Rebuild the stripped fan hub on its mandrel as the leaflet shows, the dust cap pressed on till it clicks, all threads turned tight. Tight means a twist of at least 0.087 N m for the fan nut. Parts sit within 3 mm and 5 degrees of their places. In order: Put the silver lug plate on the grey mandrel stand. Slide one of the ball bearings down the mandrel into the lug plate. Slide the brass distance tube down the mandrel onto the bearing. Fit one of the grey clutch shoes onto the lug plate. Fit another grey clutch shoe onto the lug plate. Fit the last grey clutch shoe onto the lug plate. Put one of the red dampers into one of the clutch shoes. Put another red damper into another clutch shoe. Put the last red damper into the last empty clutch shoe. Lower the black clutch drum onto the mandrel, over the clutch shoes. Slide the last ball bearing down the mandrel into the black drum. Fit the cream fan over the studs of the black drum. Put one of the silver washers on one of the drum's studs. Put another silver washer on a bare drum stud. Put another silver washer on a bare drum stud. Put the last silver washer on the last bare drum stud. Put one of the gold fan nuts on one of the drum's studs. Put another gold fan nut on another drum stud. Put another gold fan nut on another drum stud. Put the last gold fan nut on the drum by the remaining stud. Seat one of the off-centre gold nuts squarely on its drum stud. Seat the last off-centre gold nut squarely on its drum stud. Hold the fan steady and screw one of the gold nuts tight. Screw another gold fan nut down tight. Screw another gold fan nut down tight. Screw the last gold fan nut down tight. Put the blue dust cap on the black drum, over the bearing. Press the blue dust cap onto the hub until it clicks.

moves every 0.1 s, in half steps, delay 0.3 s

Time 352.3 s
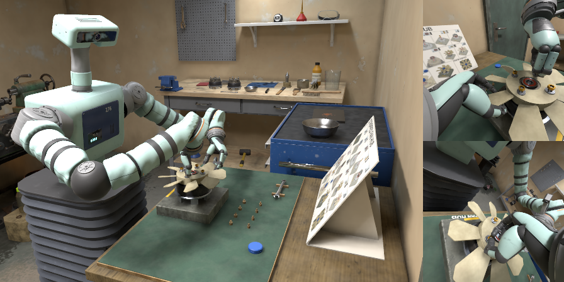C520 R479616495500600500483500599000t515530590i515548592m505536560e428588432 L496620517454576455430500572020t513484605i513438606m505464561e474618616

R497498498501594498500m500500497
R497498498501594498500
R496498500503594499500e488484485
R496498500503594499500m500500498
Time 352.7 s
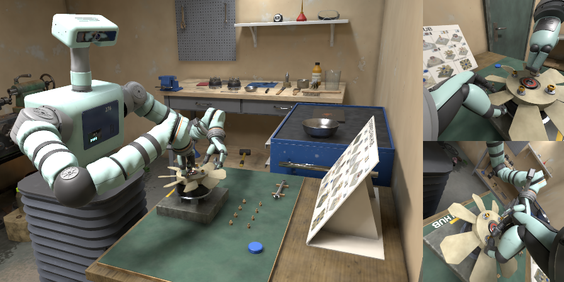C520 R479616495499600499540501592000t515530590i515548592m506536557e421589426 L496620517454576455430500572020t513484605i513438606m505464561e474617616

R496498500501594498500
R494498501501594498500
R496498502500594500500m500501499
R496498502500594500500
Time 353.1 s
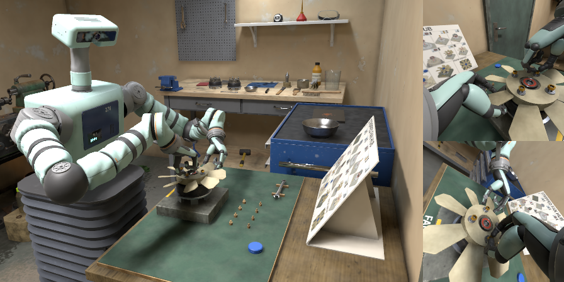C520 R479616494499600500591501542000t515530590i515548592m506536554e418584422 L496620517454576455430500572020t513484605i513438606m505464561e474617616

R496496502498586499500
R499496502498554499500
R499496502
Re504506505
